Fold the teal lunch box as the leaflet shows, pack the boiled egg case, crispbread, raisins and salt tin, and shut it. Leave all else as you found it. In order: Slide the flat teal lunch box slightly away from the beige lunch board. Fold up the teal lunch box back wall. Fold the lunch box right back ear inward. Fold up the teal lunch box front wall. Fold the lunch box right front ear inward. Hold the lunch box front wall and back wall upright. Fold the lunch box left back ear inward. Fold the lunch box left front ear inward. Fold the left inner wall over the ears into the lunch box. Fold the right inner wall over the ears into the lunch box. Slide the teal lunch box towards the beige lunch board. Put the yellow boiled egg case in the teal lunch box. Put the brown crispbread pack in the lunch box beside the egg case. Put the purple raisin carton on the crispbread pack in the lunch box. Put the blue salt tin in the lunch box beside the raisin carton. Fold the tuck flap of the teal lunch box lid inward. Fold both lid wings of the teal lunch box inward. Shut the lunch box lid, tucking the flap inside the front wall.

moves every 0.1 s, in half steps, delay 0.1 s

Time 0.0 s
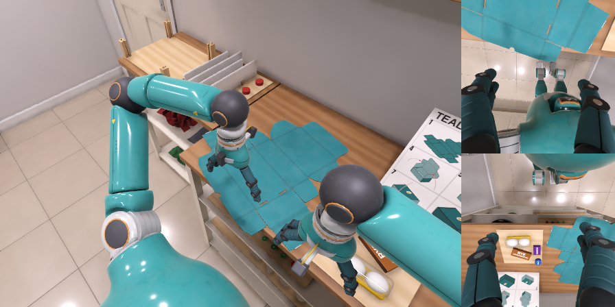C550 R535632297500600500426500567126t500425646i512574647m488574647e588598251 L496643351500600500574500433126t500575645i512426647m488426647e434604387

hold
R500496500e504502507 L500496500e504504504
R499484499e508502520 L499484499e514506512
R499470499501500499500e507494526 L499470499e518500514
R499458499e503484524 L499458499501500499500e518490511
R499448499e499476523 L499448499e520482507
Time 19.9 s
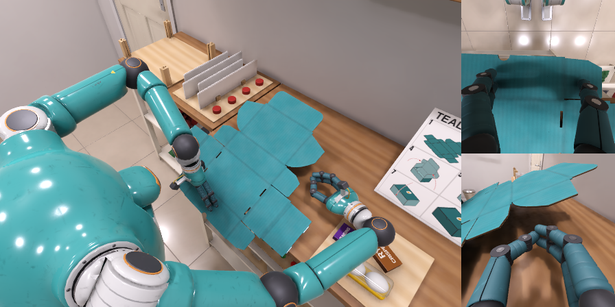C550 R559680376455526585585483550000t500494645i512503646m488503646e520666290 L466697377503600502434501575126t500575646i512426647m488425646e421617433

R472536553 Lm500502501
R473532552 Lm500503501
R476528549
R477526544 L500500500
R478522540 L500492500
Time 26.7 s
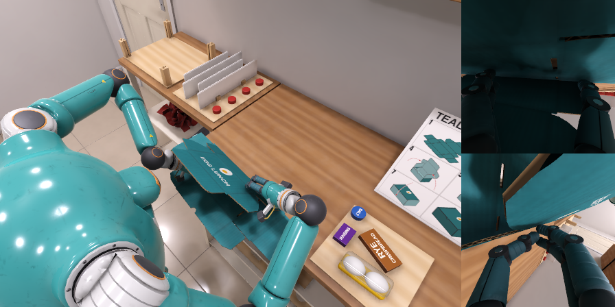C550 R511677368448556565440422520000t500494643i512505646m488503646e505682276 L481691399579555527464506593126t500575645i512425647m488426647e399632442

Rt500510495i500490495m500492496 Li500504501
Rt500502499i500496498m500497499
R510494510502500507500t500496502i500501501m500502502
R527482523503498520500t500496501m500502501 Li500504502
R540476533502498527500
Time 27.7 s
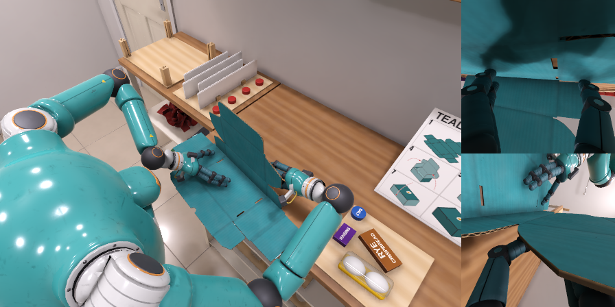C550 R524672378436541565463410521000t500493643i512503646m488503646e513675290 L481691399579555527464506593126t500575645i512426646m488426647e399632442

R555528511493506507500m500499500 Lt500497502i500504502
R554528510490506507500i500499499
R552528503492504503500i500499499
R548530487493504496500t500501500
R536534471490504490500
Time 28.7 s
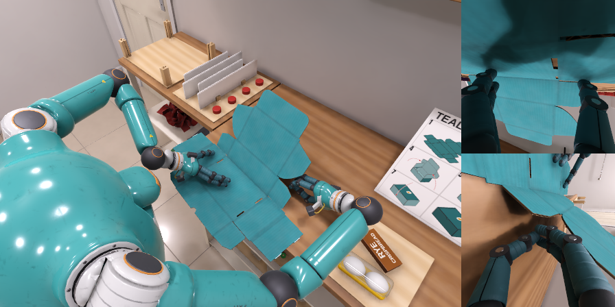C550 R545686373441550564466413536000t500494644i512503646m488503646e520667291 L481691399579555527464506593126t500575646i512427647m488426647e399632442

Li500502501
hold
hold
R500504500
hold
hold
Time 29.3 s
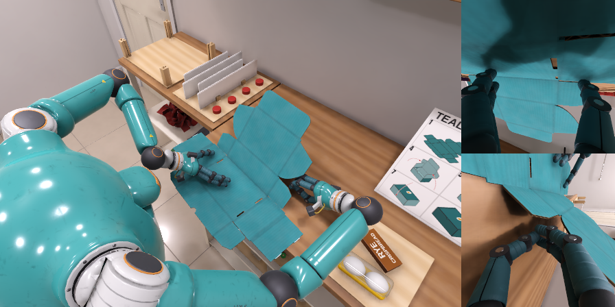C550 R545686373441550564466413536000t500494644i512503646m488503646e520667291 L481691399579555527464506593126t500575645i512426647m488426647e399632442

Lt500498501
hold
R500504500
R498524496500506500500
R497544489500510500500 Lt500498501
R494544483500510500500
R491536480497510500500
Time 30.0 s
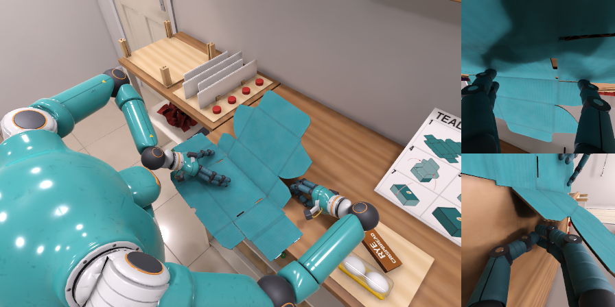C550 R544691372444549566468413537000t500495644i512503646m488503646e518670288 L481691399579555527464506593126t500575645i512426647m488426647e399632442

R478526471t500499501
R468512461
R465498461
R465486467t500499499i500496498m500496498
R461478477
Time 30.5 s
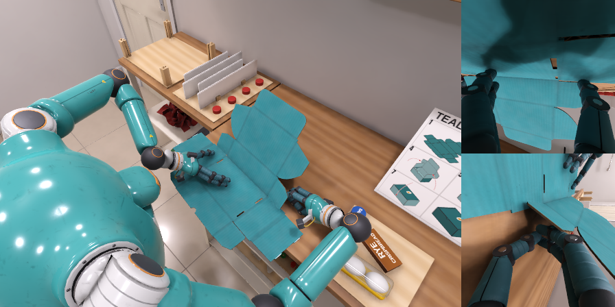C550 R539692365447552567467415541000t500496644i512504647m488505647e513675279 L481691399579555527464506593126t500575646i512426647m488426647e399632442

R457474487t500499500i500498499m500498499
R455476498t500500501
R453480505 Li500501501
R454488514500504503500t500501500 Li500501500
R455492524499510504500 Lt500499501
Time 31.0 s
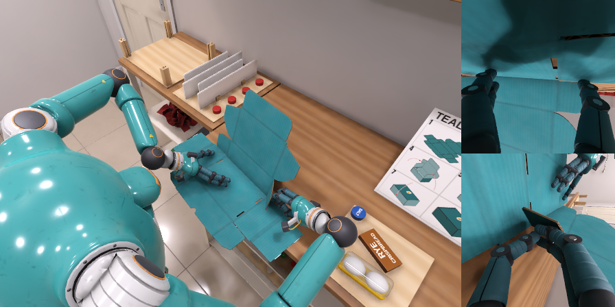C550 R527686362447551568469414540000t500495645i512503646m488504646e508680273 L481691399579555527464506593126t500575646i512426647m488426647e399632442

R460494531496516507500
R463496536495522509500
R471502542496528510500m500499500
R480504547496530510500 Lt500498500
R490508548495526509500e472518526
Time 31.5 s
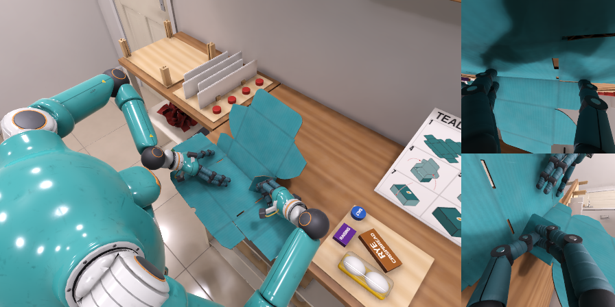C550 R517684370457550575482414547000t500495644i512503646m488502646e500685273 L481691399579555527464506593126t500576646i512427647m488426647e398632442

R498512545496522507500
R501510528499514504500
hold
Li500500501
hold
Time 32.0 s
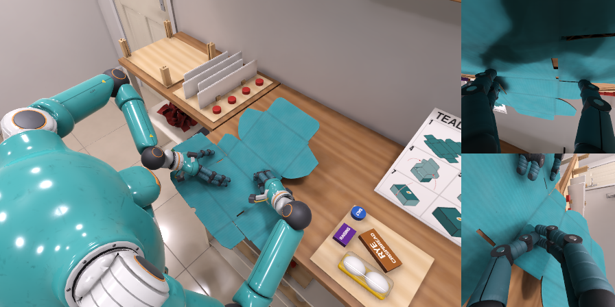C550 R516686379467550580495414551000t500495644i512503646m488503646e496688278 L481691399579555527464506593126t500576645i512427647m488426647e399632442

hold
R503502497 L500508500t500498501
R502498480503490497500 Li500500499
R503492462503478494500 Lt500497501
R510492454503474491500
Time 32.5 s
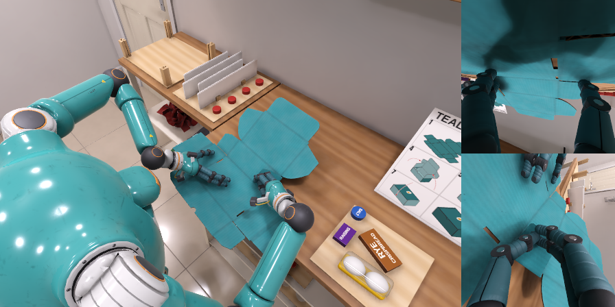C550 R516685376464550579491414550000t500495644i512503646m488503646e496688277 L481691399579555527464506593126t500575645i512426647m488426647e398632442

R514492456504476493500 Lt500497502
R520496458504478493500 Lt500496502
R527500460504478493500 L499506499
R532502464504478493500 L491498497497502500500
R526500461506482494500 L484488496496506502500
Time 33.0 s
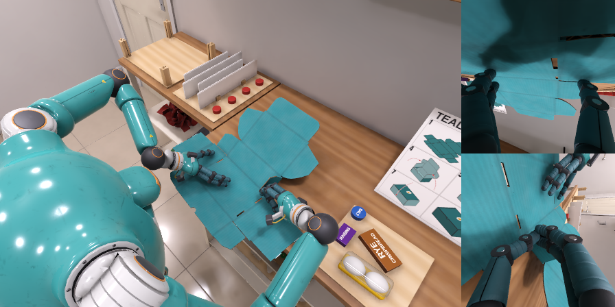C550 R521684364451550571474413543000t500495644i512503646m488503646e503683271 L481691399579555527464506593126t500574646i512426646m488426647e399632442

R497502442511492494500 L484482499496506504500
R467506424518502492500 L490480499495502511500t500502499
R453506416522506494500 L504488498488492524500t500503499
R451506418522506494500e406532428 L518496501483486536500
R447512425524508492500 L526498502480482542500
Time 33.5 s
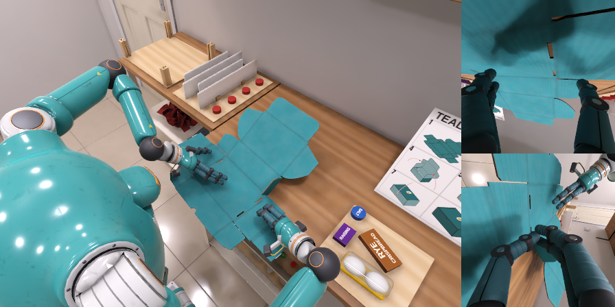C550 R516684346452542577467410529000t500495644i512503646m488503646e495686257 L479687398570567523462508592126t500574646i512426646m488426647e398625443

R440518432525510491500 L526498502480482544500e556442482
R432522438528510488500 L524498504480482544500e553448476
R429526441529510486500 L523498502479482543500e549462475
R428528442531510485500 L523500502479482543500
R428528445531512485500 L524502501479482543500
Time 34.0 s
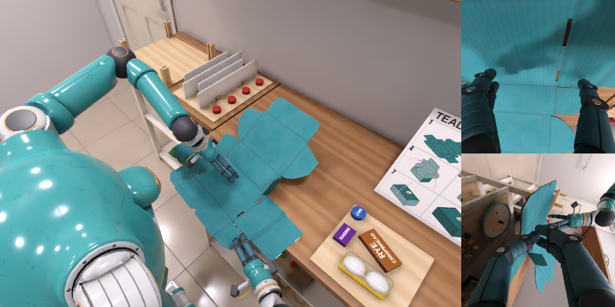C550 R499689328464525590459409508000t500495644i512503646m488503646e459691242 L486687399534593516444506583126t500575646i512426646m488426647e412611438

R431530454529512484500 L521504501481484537500
R440536468528512485500 L514508500487488529500
R456552505525512485500 L506514500493494516500
R473566543524514484500 L501520501
R482572560522516482500e472508550 L499524501
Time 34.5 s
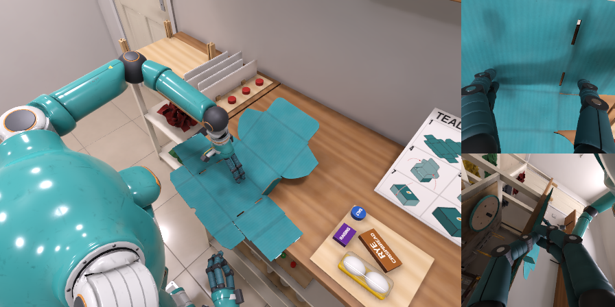C550 R483700322478503597446417490000t500495644i512503646m488503646e426687245 L489689399508599507435500576126t500575646i512426646m488426647e423612432

R483568561518514484500e488506530 L500522500
R486540556510508490500e502504510 L499514499500500500500
R493512551504504496500e508504500
R496500548e509504503
R494496547e507504504 Li500500501
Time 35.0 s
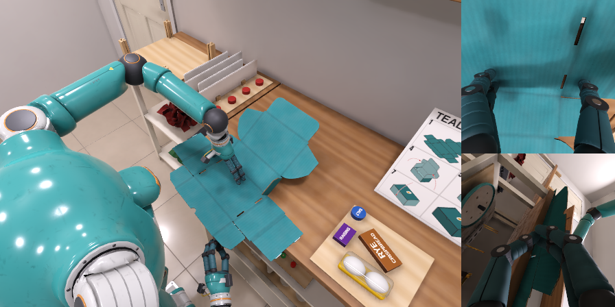C550 R480710338486492599437424485000t500495644i512503646m488503646e423689253 L489691399509599505435502576126t500576646i512426646m488426647e423614432

R497494530 Lt500499500
hold
Li500501501
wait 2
R501500501
R500490500497498503500
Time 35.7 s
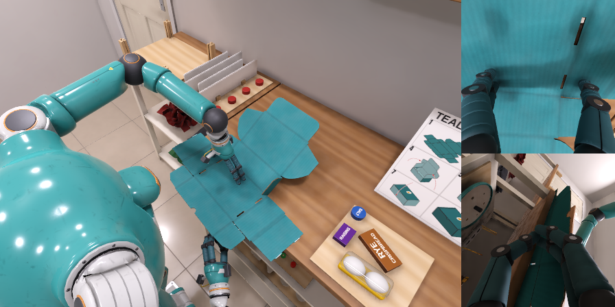C550 R479710343486493599437424486000t500495644i512503646m488503646e424690253 L489691399509599505435502576126t500576645i512426647m488426647e422614432

R499470499493494507500
R496458496492490509500 Li500501500
R496454496490490507500
R499454499488488510500
R503456503483486517500 Lt500498501
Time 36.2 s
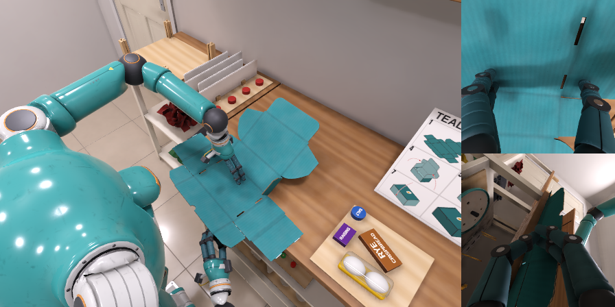C550 R478701342480500598443419488000t500494645i512503646m488502646e425689249 L489691399510599505435502576126t500576645i512426646m488426647e422614432

R507456507478484523500
R512456508477482525500
R514458511475482526500 Li500502501
R517460517472482526500
R520464519471484528500
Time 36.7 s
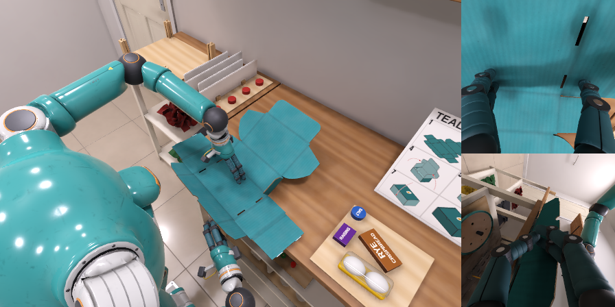C550 R479690343463514592463407500000t500494645i512503646m488502646e442690242 L490691399510599505435502576126t500576645i512425646m488426647e422613432

R525464521470486526500
R529468525469490523500e601506527
R533476529468496519500e594502534 Lt500497501
R535482530465500514500
R535486533465504511500 Li500503501
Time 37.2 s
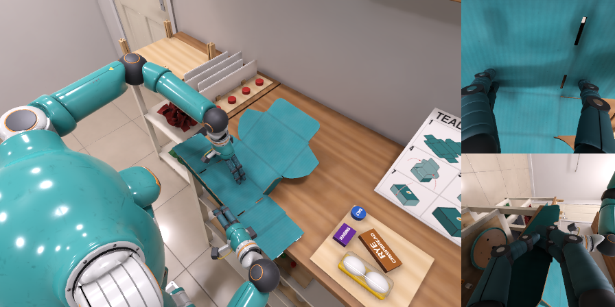C550 R486683349451531581483405525000t500494645i512503646m488502646e469692246 L490691399509599505434502575126t500575645i512425646m488426647e422614432

R536492534464506512500t500500499
R536498534464508512500
R535506536462506511500m500501500 Li500504502
R532514533461504510500 Lm500500499
R525516526468502505500 Li500505502
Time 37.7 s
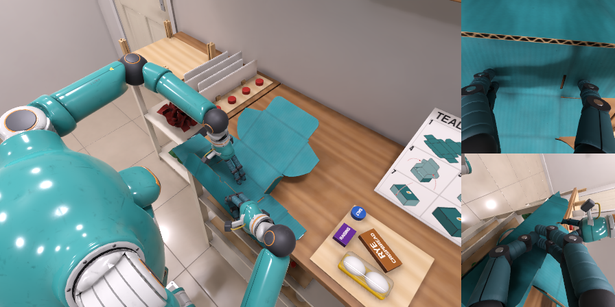C550 R495682357450553569494419558000t500493644i512503646m488501645e492687257 L490691399509599506434502575126t500575645i512424646m488426647e423614432

Lt500498501i500505502
Lm500499500
R506504503 Li500506502
hold
hold
R498502496508500497500e480510492 Li500506503
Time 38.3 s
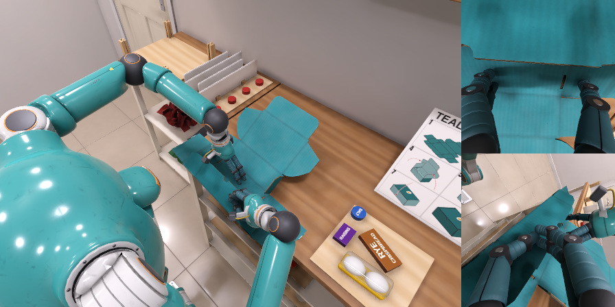C550 R496684359450559563495425566000t500494644i512503646m488502645e499685262 L490691399509599506434502575126t500575645i512425646m488426646e423614432

R484498482524498492500 Li500507503
R472494471535494489500
R469492468539494488500t500501500m500499500
R474496467534494488500
R478508462522492488500 Li500508503
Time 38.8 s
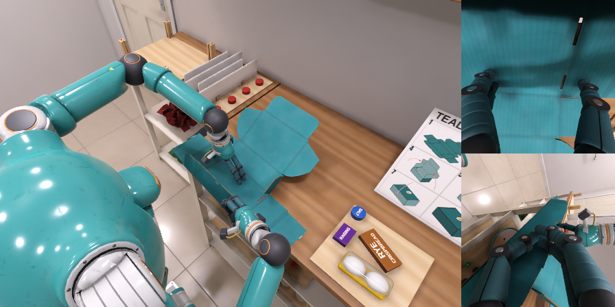C550 R490682353451545575486411544000t500494644i512503646m488503646e487689253 L490691399509599506434502575126t500575645i512425646m488426646e423614432

R481516459512490487500
R482520458507490487500m500498500
R486522459503490489500
R492524459501490490500e475492471
R505520460498492493500t500501500 Li500509503
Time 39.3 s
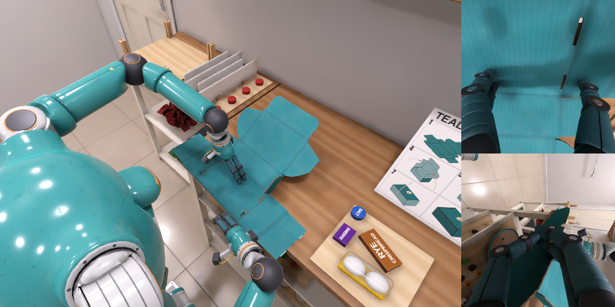C550 R485686342450544575472410534000t500494644i512503646m488503646e476688242 L490691399509599506434502575126t500575645i512425646m488426646e423614432

R520516461494494497500
R532516464489496500500
R536514465487496502500
R528512474492496500500
Rt500502500
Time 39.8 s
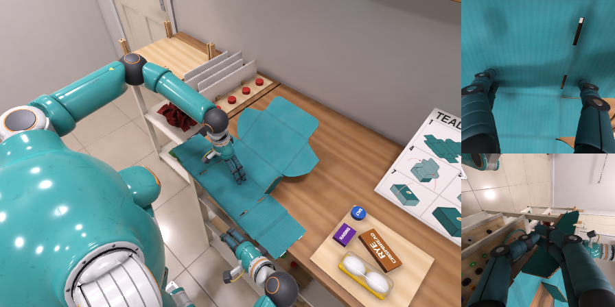C550 R492691331447549569469413539000t500494644i512503646m488502646e478684236 L490691399509599506434502575126t500575645i512425646m488426646e423614432

R501500499t500501500m500499499 Lt500498502i500509504
hold
hold
R523496508499496501500 Li500509503
R543492516499494501500 Lt500498500i500509503
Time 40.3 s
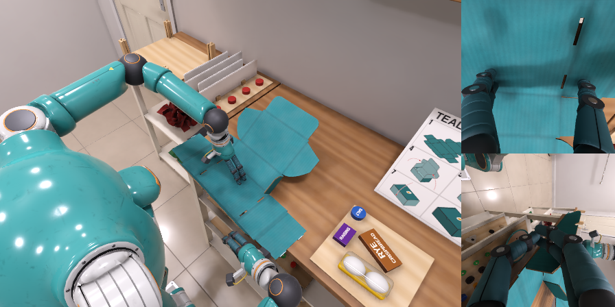C550 R493691330446550568469413539000t500494645i512503646m488503646e479683235 L490691399509599506434502575126t500575646i512426647m488426646e423613432

R547490523500496500500
R543488527
R538488533
R531488540
R521490545500500500500 Li500509502
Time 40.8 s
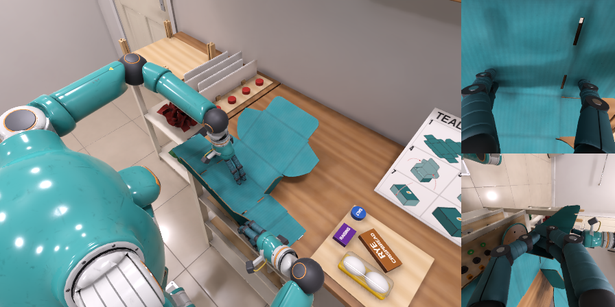C550 R504688338444550566468413538000t500494645i512503646m488503646e491682243 L490691399509599505434502575126t500576645i512426647m488426646e423614432

R513492548
R501494551501496499500e521508548 Lt500497500
R491496553503492497500
R483498550504484496500 Lt500497501
R477496544506478494500 Li500510504
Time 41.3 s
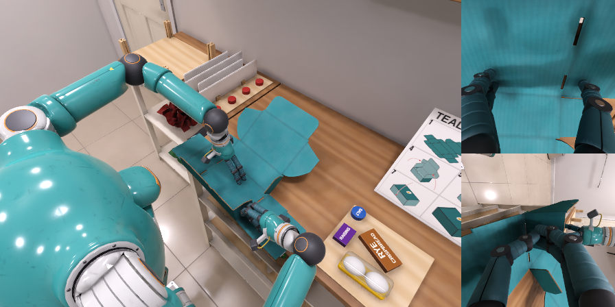C550 R505686351442550564465413535000t500494645i512503646m488502646e498683255 L490691399509599505434502575126t500576645i512425646m488426646e423614432

R468496539506474494500
R460498534506472494500
R454502522507472496500 Lt500496502i500510504
R455502513507476496500
R473502505503486497500
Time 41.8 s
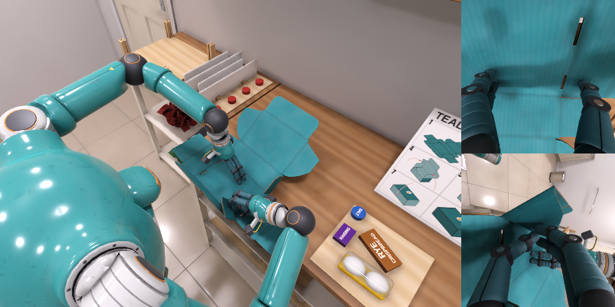C550 R495686359429550550454414520000t500494645i512502646m488503646e503683267 L490691399509599505434502575126t500575645i512425646m488426646e423614432

Li500511504
hold
R500500500
hold
R503500500500502500500
R521500495499512501500
R539500488496520504500
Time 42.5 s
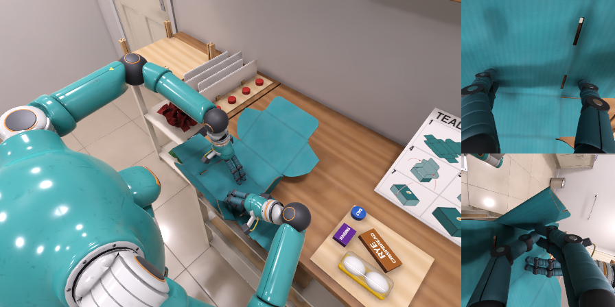C550 R493686359428550548452414518000t500494645i512503646m488503646e503683269 L490691399509599505434502575126t500575645i512426647m488426646e423614432

R545500482494524506500
R542500479493524504500
R536500471494522503500
R532498464496520504500 Li500511504
R530498462494520506500
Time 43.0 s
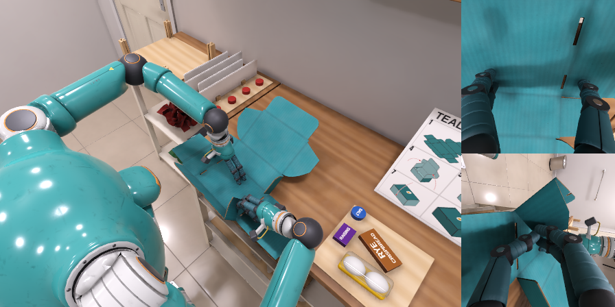C550 R504685354438550560460414531000t500494645i512503646m488503646e502682260 L490691399509599505434502575126t500575645i512426647m488426646e423614432

R530498465493522510500
R536494474481526529500e495496482
R542490485470532549500
R545492502462530558500
R544500514458526559500
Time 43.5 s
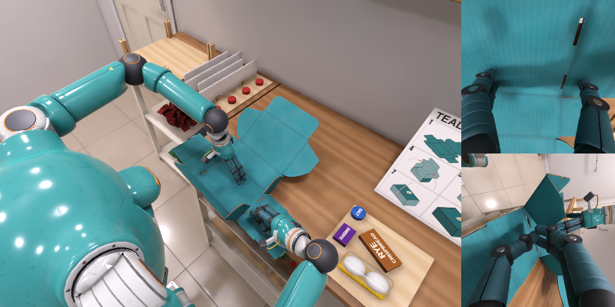C550 R513684346443547567490414551000t500494645i512503646m488503646e501680253 L490691399509599506434502575126t500575646i512426647m488426646e423614432

R543506527455520559500
R543512536452516559500
R545514540449516559500 Lt500497501
R545516540449516559500 Li500512503
R545518540449514559500
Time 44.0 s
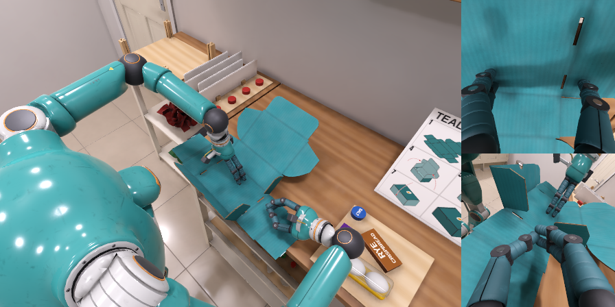C550 R525685353431539560542454578000t500494645i512503646m488503646e513674266 L490691399509599505434502575126t500575646i512426647m488426646e423614432

R541516536452514554500
R525510523470510532500
R507504507490504510500
hold
hold
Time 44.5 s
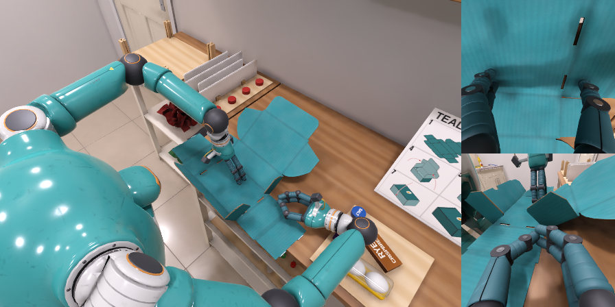C550 R533688360423531556558500581000t500494645i512503646m488503646e520668281 L490691399509599505434502575126t500575645i512426646m488426646e423614432

Ri500499500
R501502501t500486505i500514505m500513505 Li500511504
Rt500454506i500541506m500548506
Rt500423493i500574497m500573498 Lt500496502
Rt500426481i500577484m500577483 Li500512505
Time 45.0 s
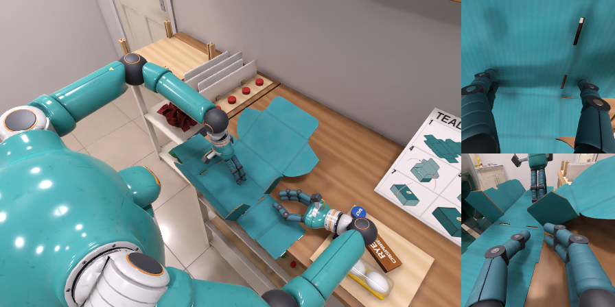C550 R533688360423531556559500581045t500466651i512527652m488530653e520668281 L490691399509599505434502575126t500575645i512426646m488426646e423614432

Rt500450479i500559478m500552481
Rt500474483i500532482m500528485
Rt500488490i500516488m500517488
hold
Rt500495495 Lt500496501
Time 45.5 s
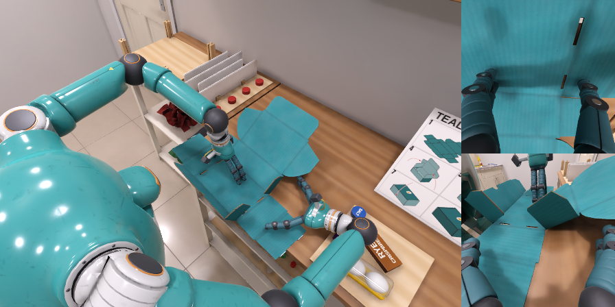C550 R533688360423531556559500581126t500401629i512600631m488599632e520668281 L490691399510599505434502575126t500575646i512426647m488426646e423614432

hold
R489510509497500497500 Li500511503
R476518519496500496500
R470518526496500496500
R470512529
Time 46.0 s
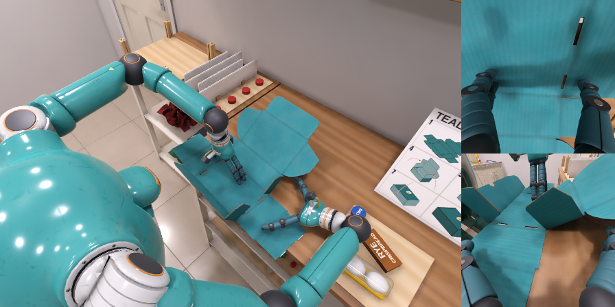C550 R529691363424534555559500581126t500398626i512602629m488602629e519669281 L490691399510599505434502575126t500575645i512426647m488426646e422614432

R469508523 Lt500497501
R468504514
R467502497501502499500
R467502480504504498500
R468502470
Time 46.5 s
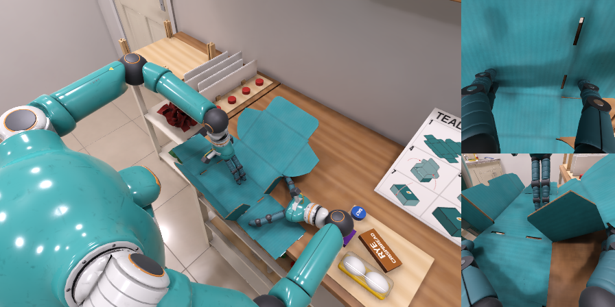C550 R520692366425535556559499581126t500398626i512602629m488602629e515673279 L490691399509599505434502575126t500575645i512426647m488426646e423614432

R467502471503504500500
R467502480506508500500
R467504491506514500500 Lt500497502
R468504508506522500500
R469504518507526498500
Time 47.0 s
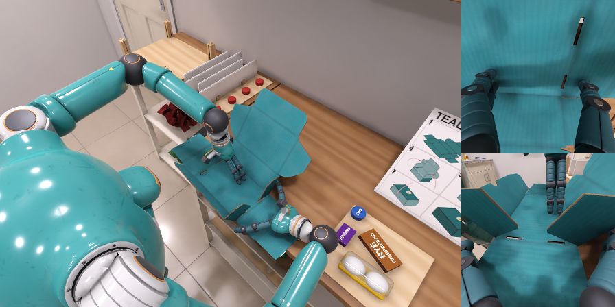C550 R512693361431533564567495574126t500398626i512602629m488602629e506680267 L490691399509599505434502575126t500575645i512426647m488426646e423614432

R481502515506518500500
R492502509503506500500
Ri500501500
Lt500497501
R499500501t500504503i500499501m500496502
